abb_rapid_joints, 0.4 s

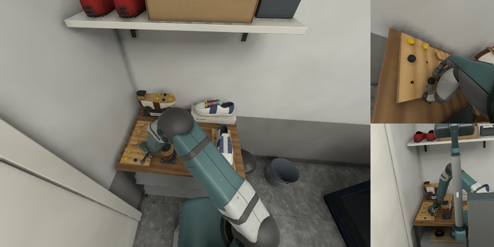R joints -50 53 104 -13 0, 420 455 6, 0 -1 -100, 64 77 0, 17, tips 17 24 106, 17 69 108, 6 43 75. Torso joints 652. Base. Head 5 50. Camera 17 180 813, 64 6 -77, 9 -100 0
MoveAbsJ [-50.2,52.6,104.0,-13.4,-0.4], vmax, fine, tool0;
g_MoveTo 17.1;
Set_thumb [17.0,24.2,106.4];
Set_index [17.0,69.2,107.7];
Set_middle [6.5,43.4,74.7];
Set_torso [651.7];
Set_base [0.0,0.0,0.0];
Set_head [5.0,50.1];

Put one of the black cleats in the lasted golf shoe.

MoveAbsJ [-50.2,52.7,104.1,-13.7,-0.4], vmax, fine, tool0;
g_MoveTo 9.8;
Set_thumb [18.0,29.1,106.4];
Set_index [18.0,64.1,107.5];
Set_head [5.1,50.1];
